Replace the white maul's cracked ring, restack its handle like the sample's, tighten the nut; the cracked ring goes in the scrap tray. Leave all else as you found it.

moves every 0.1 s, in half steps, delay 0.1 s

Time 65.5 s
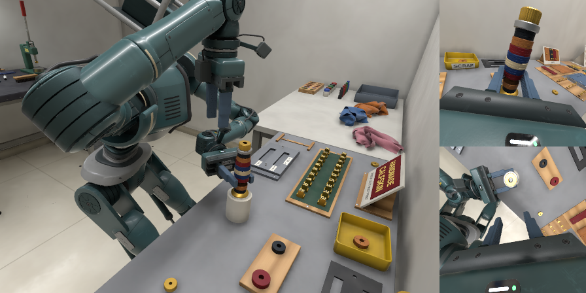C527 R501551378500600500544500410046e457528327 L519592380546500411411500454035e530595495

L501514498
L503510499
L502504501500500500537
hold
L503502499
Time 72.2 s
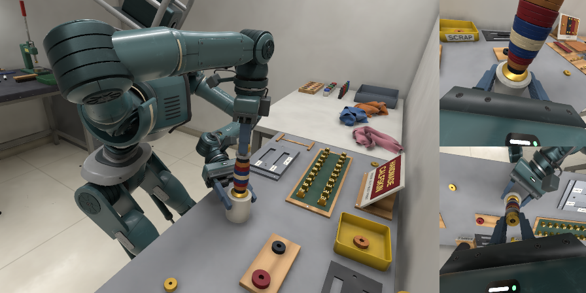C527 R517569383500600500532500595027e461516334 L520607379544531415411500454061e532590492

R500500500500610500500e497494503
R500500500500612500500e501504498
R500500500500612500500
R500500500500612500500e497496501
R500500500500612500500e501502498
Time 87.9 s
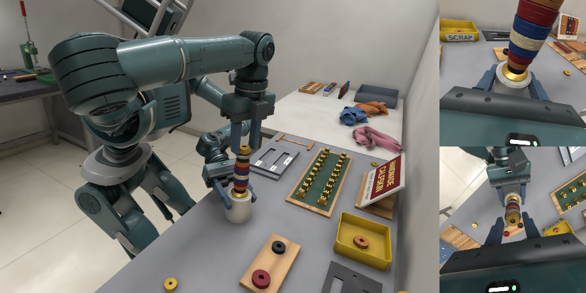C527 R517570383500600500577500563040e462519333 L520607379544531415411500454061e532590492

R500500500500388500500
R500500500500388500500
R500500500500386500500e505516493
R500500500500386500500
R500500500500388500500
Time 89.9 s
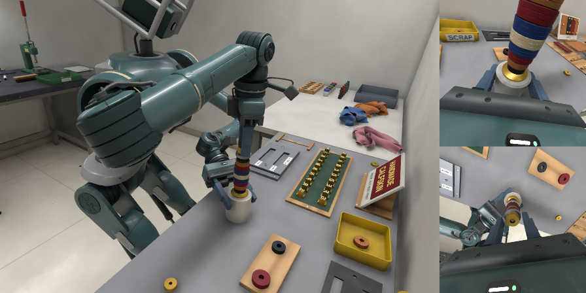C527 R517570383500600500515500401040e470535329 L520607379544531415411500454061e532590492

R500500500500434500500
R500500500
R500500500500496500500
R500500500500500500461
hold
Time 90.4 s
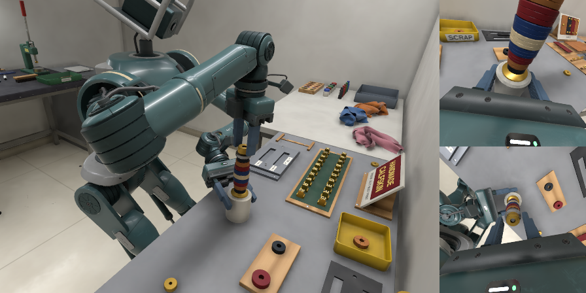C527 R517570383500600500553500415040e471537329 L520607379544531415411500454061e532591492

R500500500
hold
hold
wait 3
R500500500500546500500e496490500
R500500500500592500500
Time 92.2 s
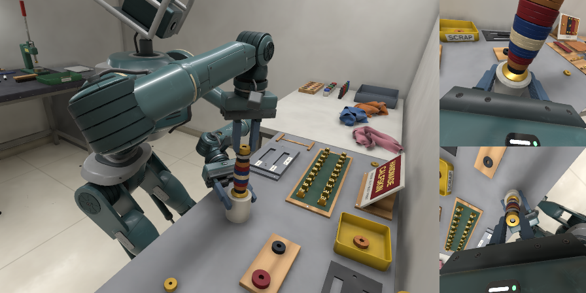C527 R517570383500600500401500487027e467530329 L520607379544531415411500454061e532590492

R500500500499614502500e494484504
R500500500499614502500
R500500500500614500500
R500500500500612500500e492484503
R500500500500612500500
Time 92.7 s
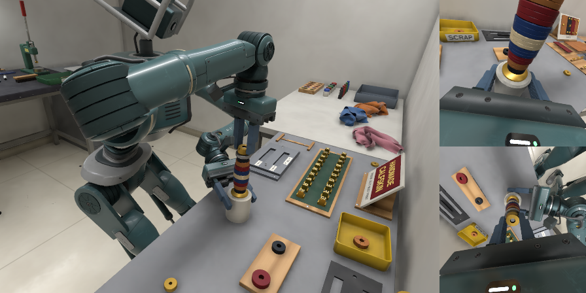C527 R517570383500600500440500580027e465526330 L520607379544531415411500454061e532590492

R500500500500614500500
R500500500500614500500e492484505
R500500500500612500500
R500500500500612500500
R500500500500614500500e491480507
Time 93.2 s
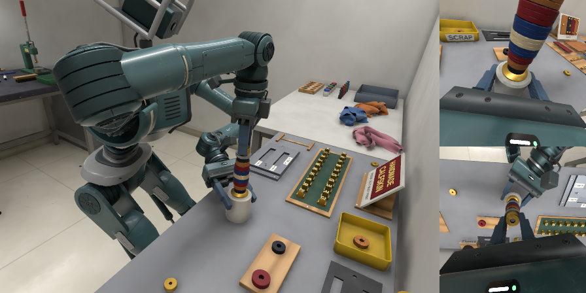C527 R517570383500600500547500588027e463521332 L520607379544531415411500454061e532591492

R500500500500614500500
R500500500500612500500
R500500500500612500500e491480507
R500500500500614500500
R500500500500614500500
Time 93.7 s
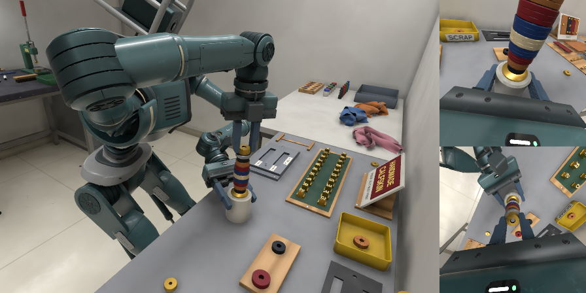C527 R517570383500600500600500503027e461516334 L520607379544531415411500454061e532590492

R500500500500606500512e489480511
R500500500500566500500
R500500500500524500500
hold
R500500500500494500500
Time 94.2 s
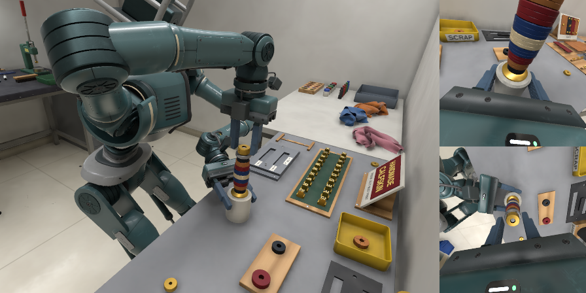C527 R517570383500600500584500445039e459513336 L520607379544531415411500454061e532591492

R500500500500456500500
R500500500500418500500
R500500500500400500500e508518490
R500500500500396500500
R500500500500394500500
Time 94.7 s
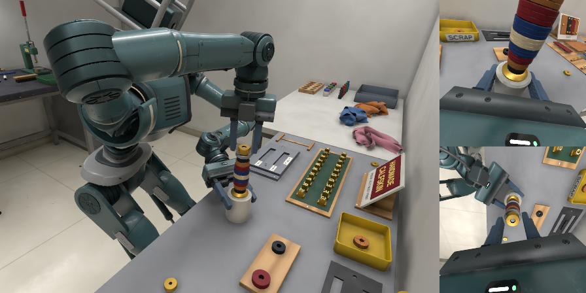C527 R517570383500600500600500491039e461516334 L520607379544531415411500454061e532591492

R500502500500396500500e507516492
R500500500500396500500
R500500500500396500500
R500500500500396500500e506514496
R500500500500396500500
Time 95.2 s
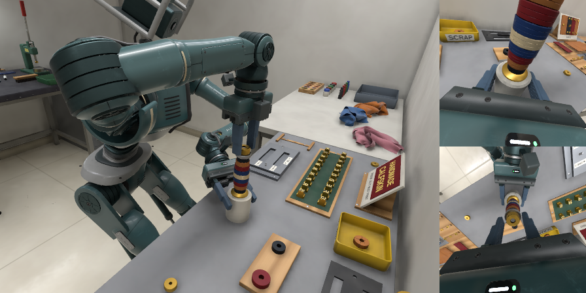C527 R517570383500600500556500583039e463522332 L520607379544531415411500454061e532590492

R500500500500396500500
R500500500502396501500
R500500500502396501500e506512496
R500500500500396500500
R500500500500396500500
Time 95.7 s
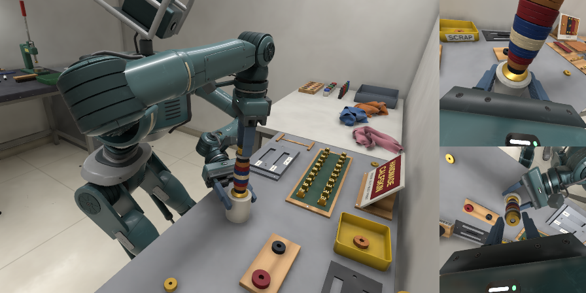C527 R517570383500600500473500596039e465525330 L520607379544531415411500454061e532590492

R500500500500396500500e505512498
R500500500501396498500
R500500500501396498500
R500502500500396500500e505510498
R500500500500404500500
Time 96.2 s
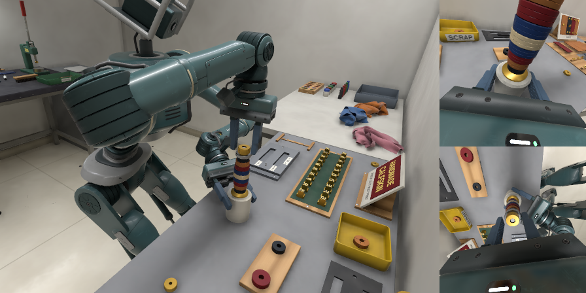C527 R517570383500600500406500533039e466529330 L520607379544531415411500454061e532590492

R500500500500438500500
R500500500
hold
R500500500500500500461
R500500500
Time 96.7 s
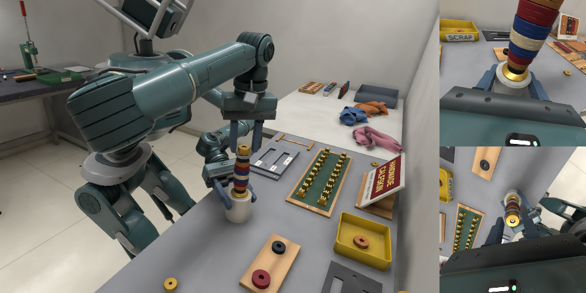C527 R517570383500600500401500487039e467530329 L520607379544531415411500454061e532590492

hold
hold
R500500500500508500500
R500500500500544500500
R500500500500582500500
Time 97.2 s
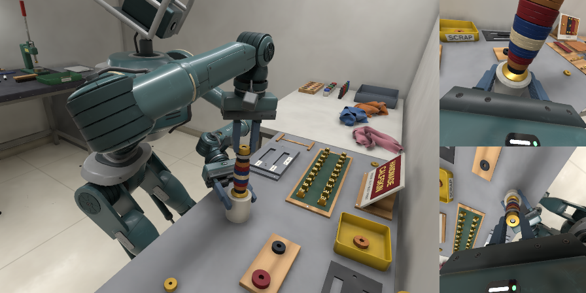C527 R517570383500600500400500493027e467530329 L520607379544531415411500454061e532590492

R500500500500600500500e494484504
R500500500500604500500
R500500500500604500500
R500500500500604500500e495484507
R500500500500604500500
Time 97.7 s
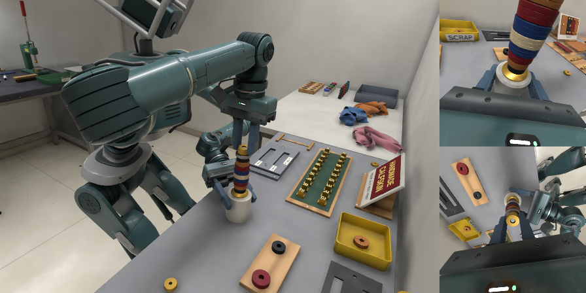C527 R517570383500600500427500568027e466527330 L520607379544531415411500454061e532590492

R500500500500604500500
R500500500500604500500e494486504
R500500500500604500500
R500500500500604500500e493482506
R500500500502604501500
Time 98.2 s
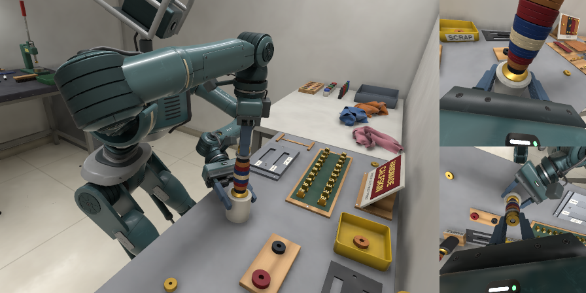C527 R517570383500600500514500599027e464523331 L520607379544531415411500454061e532590492

R500500500502606501500
R500500500500606500500e493482508
R500500500500604500500
R500500500500604500500
R500500500500606500500e492480510
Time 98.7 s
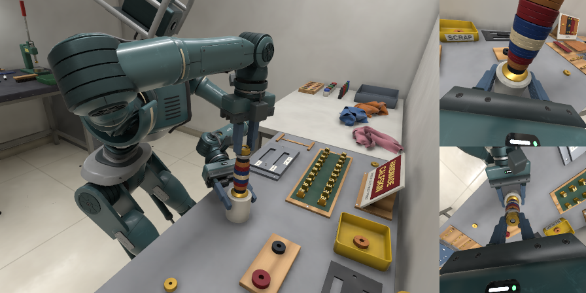C527 R517570383500600500593500537028e462518333 L520607379543531415411500455061e532590492

R500500500500608500500
R501500498500608500500
R501500498500600500500
R500500500500564500500
R502500501500524500500
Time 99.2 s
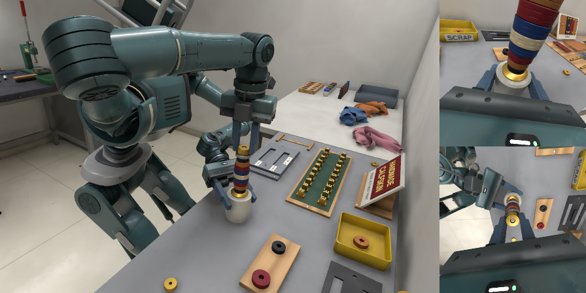C527 R517570383500600500589500454027e460515335 L520607379543531415411500455061e532590492

R500500500
R500500500
R500500500500502500523 L502500501500496500525
hold
hold
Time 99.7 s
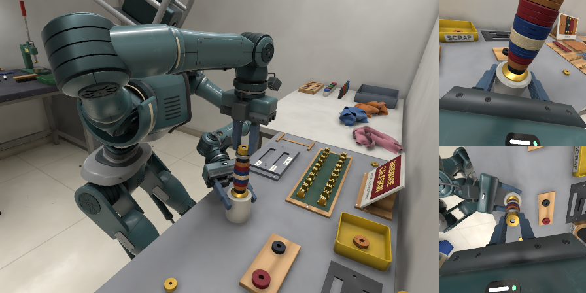C527 R517570383500600500584500446029e460514335 L520607379543531415411500455067e532590492

R500500500500502500500
hold
hold
R500498500 L499500504
R500484500e494490504 L492496514
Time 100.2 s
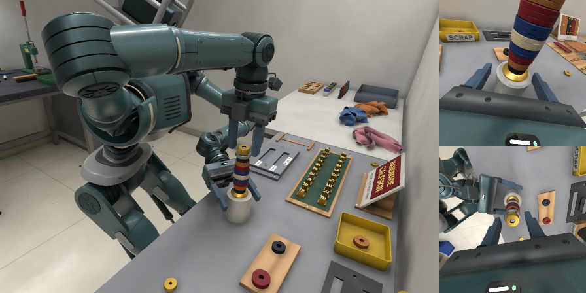C527 R517570383500600500584500445050e460514335 L520607379544531416411500454086e532591492

R500468500500500500540e493484508 L485490528500500500524
R499446502500500500540 L476480546
R499430502500500500540 L471470557
R500424500500500500540 L471456557
R500428500500500500539 L477450549
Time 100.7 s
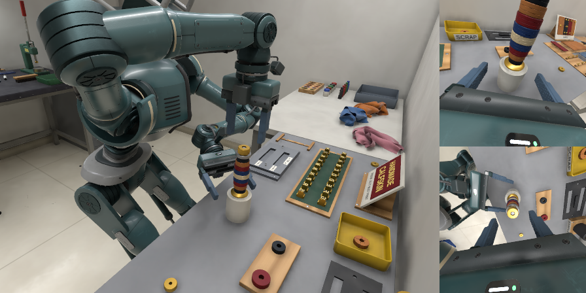C527 R517560383500600500583500445071e458510337 L515603389544531415411500454106e533590497

R500444500 L484456535
R500462500 L488470521
R500482500 L495484509
hold
hold
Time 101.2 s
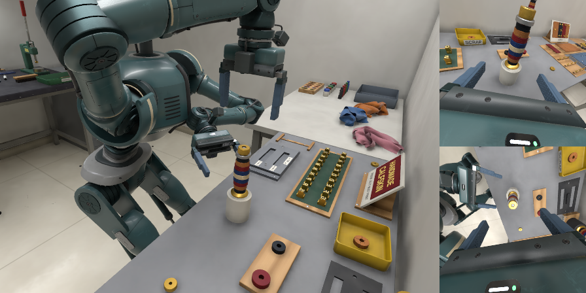C527 R517547383500600500583500445110e458507340 L511593397544531416411500454110e535586500

hold
hold
hold
hold
hold
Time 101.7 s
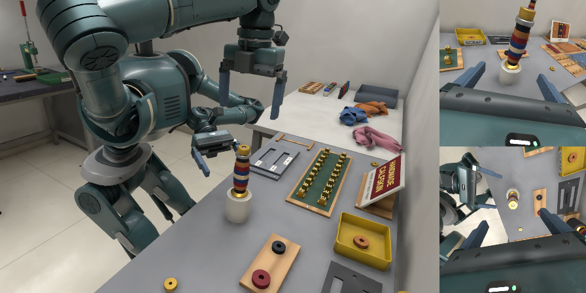C527 R517547383500600500583500445110e458507340 L511593397544531416411500454110e535586500

hold
hold
hold
hold
hold
